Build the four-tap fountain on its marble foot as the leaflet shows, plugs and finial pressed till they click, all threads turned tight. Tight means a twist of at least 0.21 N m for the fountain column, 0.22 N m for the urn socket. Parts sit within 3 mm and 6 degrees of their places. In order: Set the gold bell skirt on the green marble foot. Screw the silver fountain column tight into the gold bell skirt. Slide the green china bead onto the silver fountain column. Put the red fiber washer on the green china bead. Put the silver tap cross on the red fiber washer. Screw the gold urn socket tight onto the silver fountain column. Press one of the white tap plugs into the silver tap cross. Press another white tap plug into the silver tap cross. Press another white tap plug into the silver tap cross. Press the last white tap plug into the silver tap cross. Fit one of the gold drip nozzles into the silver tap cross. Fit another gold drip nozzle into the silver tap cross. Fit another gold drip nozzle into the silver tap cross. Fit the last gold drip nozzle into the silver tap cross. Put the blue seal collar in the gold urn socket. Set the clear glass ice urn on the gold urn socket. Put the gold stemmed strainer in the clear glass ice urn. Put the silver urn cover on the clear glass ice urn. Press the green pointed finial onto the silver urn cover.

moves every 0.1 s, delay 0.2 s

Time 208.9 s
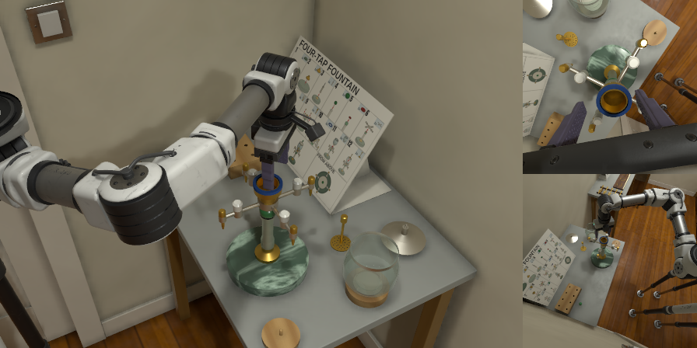C542 R507696464501600500464500407073e458638387

B541463500
B541463501
B538466501
B533471500
B526477500
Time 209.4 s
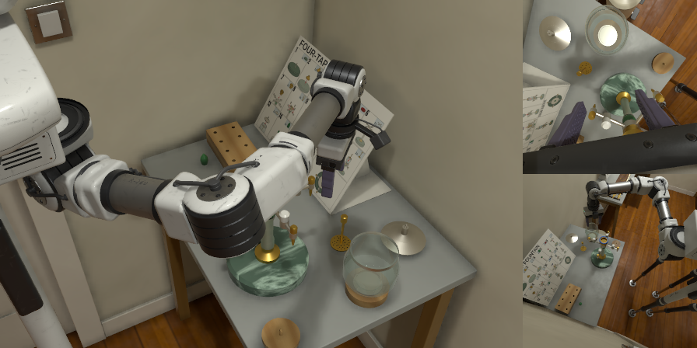C542 R535696459500600500464500407073e486638382

B517485500
B507494500
hold
hold
R502510496500500500537 B501499500
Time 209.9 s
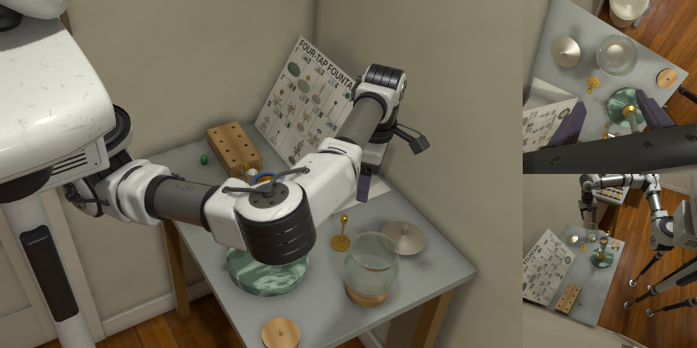C542 R549697456500600500464500407073e502638379

R507522491
R510534487
R510540485
R510544483
R511545483
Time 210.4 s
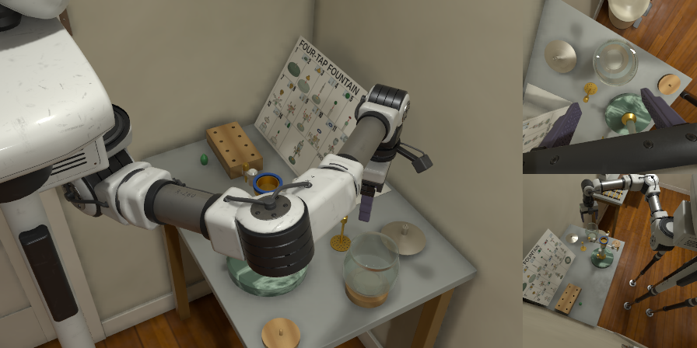C542 R551707452500600500464500407095e502642377

R509539488
R505528493
R502515497
hold
hold
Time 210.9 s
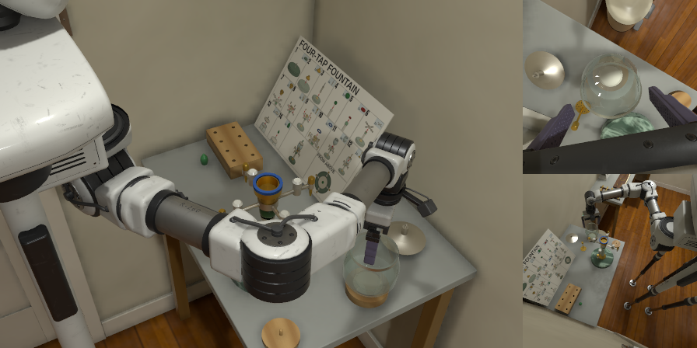C542 R556727446500600500464500407110e503653374

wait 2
R499508500
R498515501
R498517501
R499514500
R500509500
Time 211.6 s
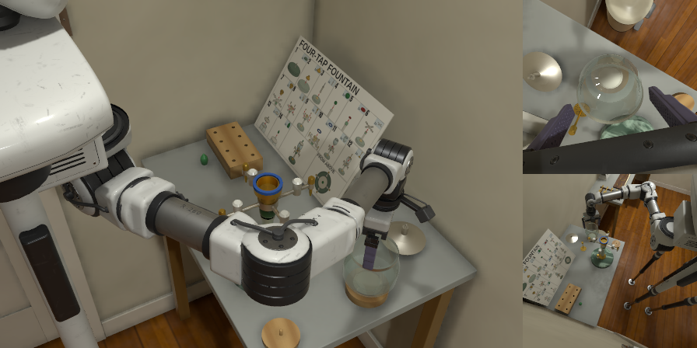C542 R555730446500600500464500407110e503655374

R500505500
hold
hold
hold
R500500500500500499460
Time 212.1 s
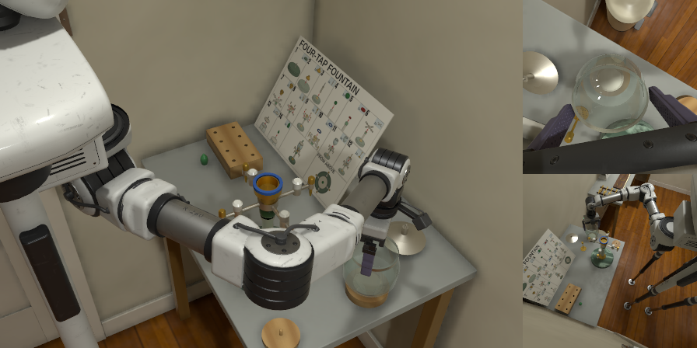C542 R555735446500600500464500407110e503657375

R500500500500500499460
R500500500500500500460
hold
R500500500500500500460
R500500500500500500490
R500500500500500500490
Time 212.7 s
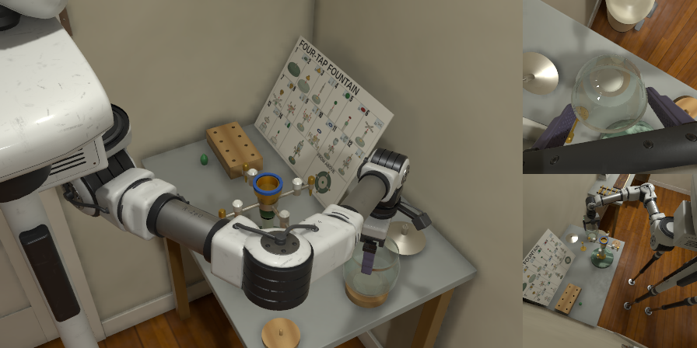C542 R555735446501600500464501407101e503657374

R500500500500500500490
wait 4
R500489500
R500478500
R501463500
R500452500
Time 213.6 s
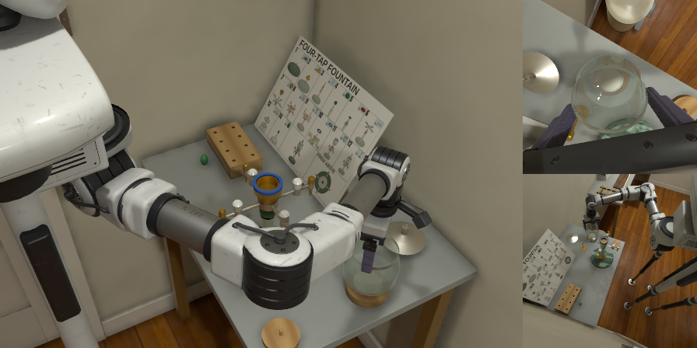C542 R555732446501600500464501407101e503656374

R500446501e496478500
R500445501e496476502
R500445500e495473503
R499445500e494474503
R494445502
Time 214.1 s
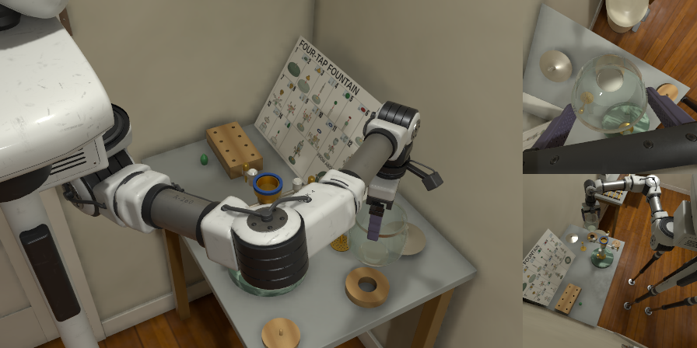C542 R555706446500600500464500407101e501645374

R489446504
R481450507
R473454510
R464462513
R458470515500500501500e493491498
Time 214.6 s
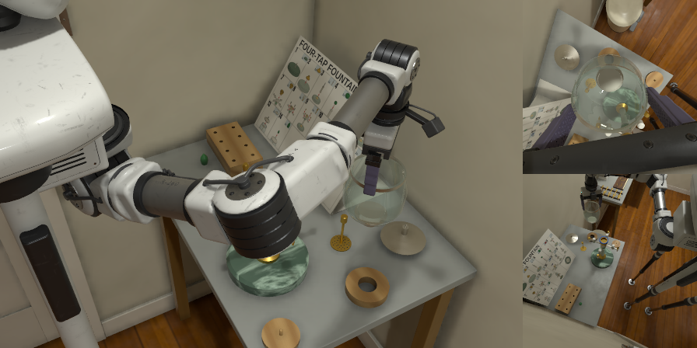C542 R549678449501600500464500407101e497631375

R454479516e499502497
R452486518e498499498
R450491519
R448493519e495491501
R448495519e505502504
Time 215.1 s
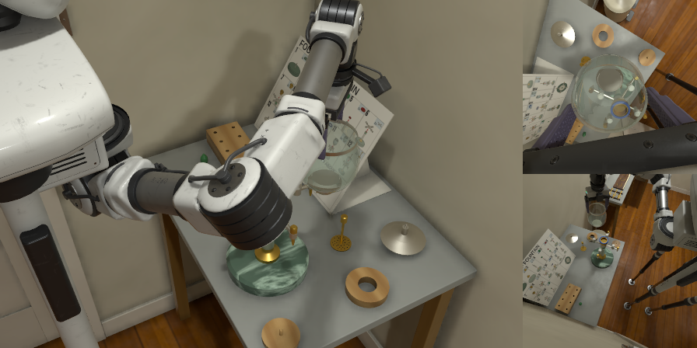C542 R525666457500600500464500407101e493626374

R449496519e508502507
R451496519e504493510
R453497518e507495511
R462503514e514506512
R475510509e512508509
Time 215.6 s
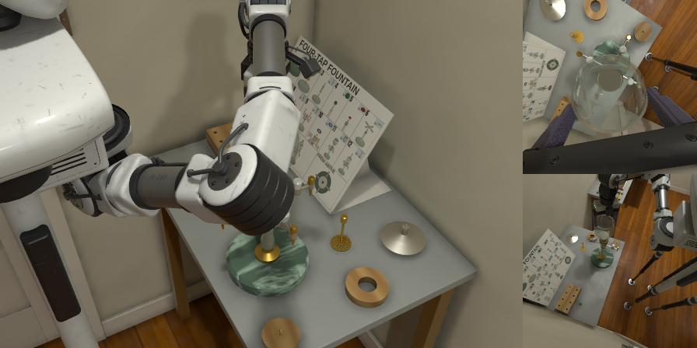C542 R498664467500600499464499407101e494623377

R488508505
R496502502
hold
hold
R508499496
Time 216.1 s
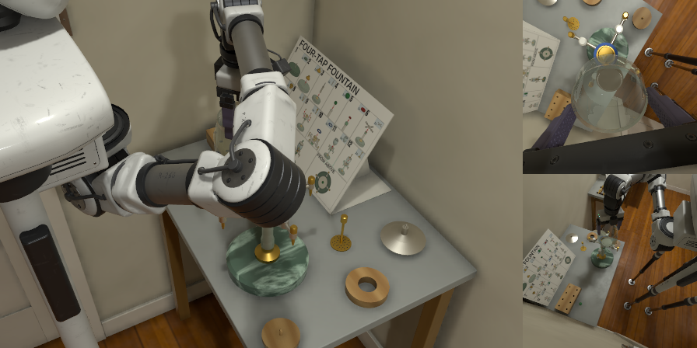C542 R488667470500600499464499407101e498624382

R516499492
R521500490
R522501490
R518503492
R513506494
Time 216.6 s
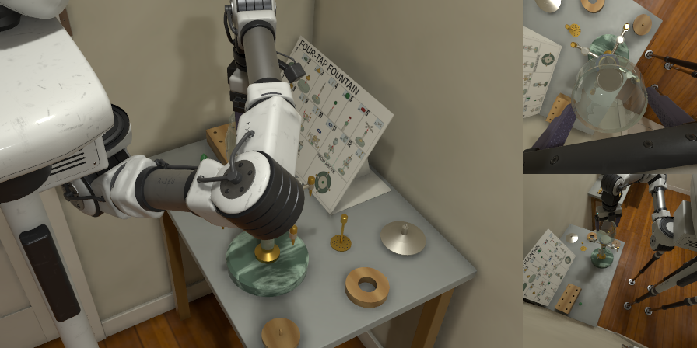C542 R495667467500600500464500407101e497627379

R506507497
R502506499
R500505500
R499504500
R499502500
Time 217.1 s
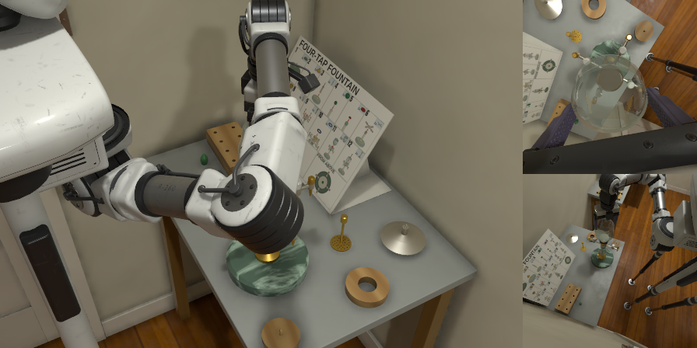C542 R500671465500600500464500407101e497630376

hold
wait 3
R500502500
R500506500
R500506500
R500503500
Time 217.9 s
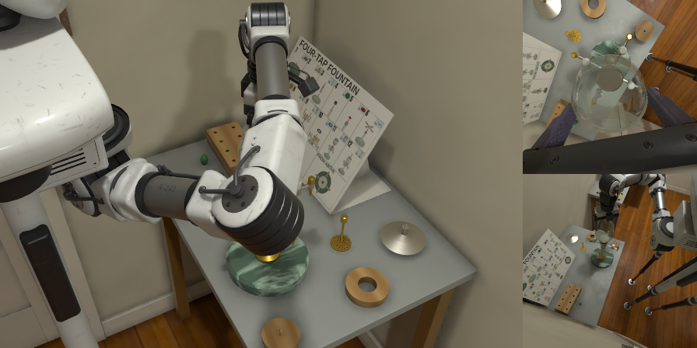C542 R500673465500600500464500407101e497631376

R500501499
hold
hold
hold
hold
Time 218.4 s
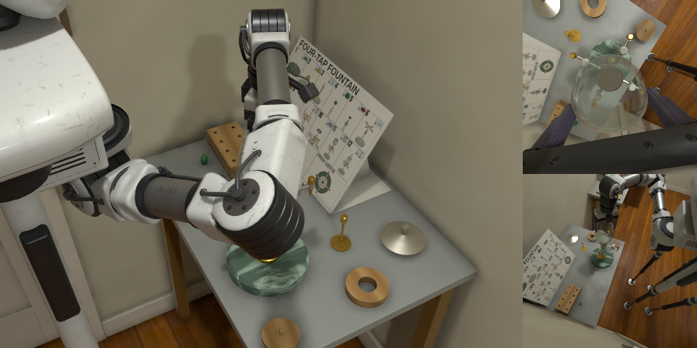C542 R500675465500600500464500407101e497632376

R499500500500500500510
hold
R500500500
hold
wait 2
R500498500
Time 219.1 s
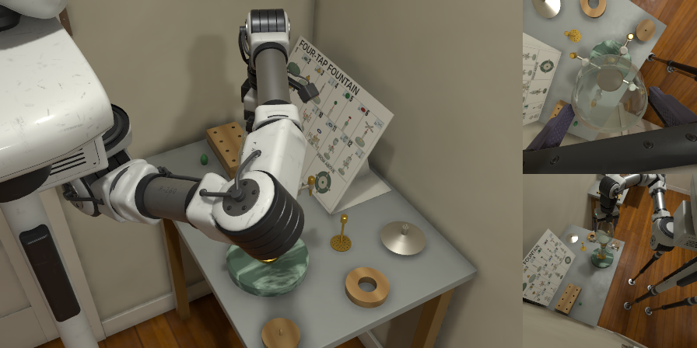C542 R500675465500600500464500407110e497632375

R501486500
R506474502500500500460
R521473508500500500460e505491513
R538481513500500500460e512495520
R551498517e517502523
R556514519e519508525
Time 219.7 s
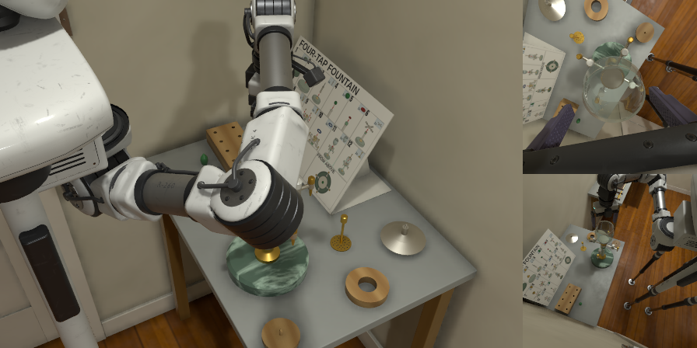C542 R504667466500600500464500407110e498629378

R555527519500501499460e520515524
R552536518500501499460
R544545516500500498461
R536553512
R526560509
